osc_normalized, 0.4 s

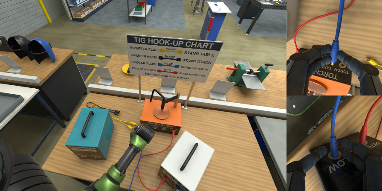R 218 -156 76, 38 35 -86, 43 75 50, 27, tips 0 -22 145, 12 22 146, -12 21 147. L 467 69 153, 25 -25 -94, 10 97 -23, 7, tips 0 12 145, 12 -12 146, -12 -12 145. Base. Camera 109 13 978, 66 11 -74, 17 -99 0

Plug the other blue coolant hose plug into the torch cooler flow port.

[-0.214, -0.080, 0.305, 0.008, 0.153, 0.099, 0.57, 0.000, 0.000, 0.000, 0.000, 0.000, 0.000, 0.000, 0.000, 0.000, 0.164, -0.148, 0.007, -0.051, 0.085, 0.016, 1.00, 0.000, 0.000, 0.000, 0.000, 0.000, 0.000, 0.000, 0.000, 0.000, 0.000, 0.000, 0.000]
